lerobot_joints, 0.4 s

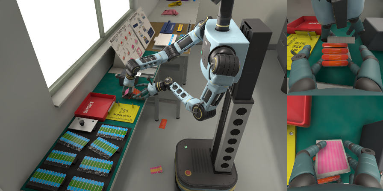R joints 47 5 -53 69 19 -94 134, 570 -77 832, 27 -20 -94, -3 -98 20, 40, tips 19 -28 131, 19 28 131, -19 28 131, -19 -28 131. L joints 8 1 -57 90 -54 -59 159, 494 -49 835, 92 -5 -39, -6 -100 -2, 112, tips 19 66 131, 19 -66 131, -19 -32 132, -19 33 132. Torso joints 712. Base. Camera 335 1083 1675, 9 -79 -60, -100 -8 -3
{"right_j1.pos": 46.9, "right_j2.pos": 5.1, "right_j3.pos": -52.7, "right_j4.pos": 68.9, "right_j5.pos": 19.1, "right_j6.pos": -93.8, "right_j7.pos": 133.6, "right_grip.pos": 36, "right_thumb_x.pos": 18.7, "right_thumb_y.pos": -28.1, "right_thumb_z.pos": 130.7, "right_index_x.pos": 18.6, "right_index_y.pos": 28.2, "right_index_z.pos": 130.8, "right_middle_x.pos": -18.6, "right_middle_y.pos": 28.0, "right_middle_z.pos": 131.1, "right_ring_x.pos": -18.6, "right_ring_y.pos": -28.1, "right_ring_z.pos": 131.1, "left_j1.pos": 7.7, "left_j2.pos": 0.9, "left_j3.pos": -57.3, "left_j4.pos": 90.1, "left_j5.pos": -53.8, "left_j6.pos": -59.2, "left_j7.pos": 159.4, "left_grip.pos": 100, "left_thumb_x.pos": 18.6, "left_thumb_y.pos": 66.1, "left_thumb_z.pos": 131.1, "left_index_x.pos": 18.6, "left_index_y.pos": -66.4, "left_index_z.pos": 131.3, "left_middle_x.pos": -18.6, "left_middle_y.pos": -31.8, "left_middle_z.pos": 131.9, "left_ring_x.pos": -18.6, "left_ring_y.pos": 33.3, "left_ring_z.pos": 131.7, "t1.pos": 712.5, "forward.pos": 0.0, "left.pos": 0.0, "turn_left.pos": 0.0}

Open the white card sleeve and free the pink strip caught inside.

{"right_j1.pos": 47.1, "right_j2.pos": 4.9, "right_j3.pos": -52.2, "right_j4.pos": 68.4, "right_j5.pos": 19.6, "right_j6.pos": -93.8, "right_j7.pos": 133.4, "right_grip.pos": 38, "right_thumb_x.pos": 17.5, "right_thumb_y.pos": -30.7, "right_thumb_z.pos": 131.4, "right_index_x.pos": 18.6, "right_index_y.pos": 28.3, "right_index_z.pos": 130.7, "right_middle_x.pos": -18.6, "right_middle_y.pos": 20.0, "right_middle_z.pos": 129.1, "right_ring_x.pos": -18.6, "right_ring_y.pos": -22.6, "right_ring_z.pos": 130.4, "left_j1.pos": 7.5, "left_j2.pos": 1.1, "left_j3.pos": -57.3, "left_j4.pos": 90.2, "left_j5.pos": -53.8, "left_j6.pos": -59.1, "left_j7.pos": 159.6, "left_grip.pos": 100, "left_thumb_x.pos": 18.6, "left_thumb_y.pos": 65.8, "left_thumb_z.pos": 131.8, "left_index_x.pos": 18.6, "left_index_y.pos": -66.3, "left_index_z.pos": 131.3, "left_middle_x.pos": -18.6, "left_middle_y.pos": -19.6, "left_middle_z.pos": 130.1, "left_ring_x.pos": -18.6, "left_ring_y.pos": 21.4, "left_ring_z.pos": 129.7, "t1.pos": 712.4, "forward.pos": 0.1, "left.pos": -0.1, "turn_left.pos": 0.0}
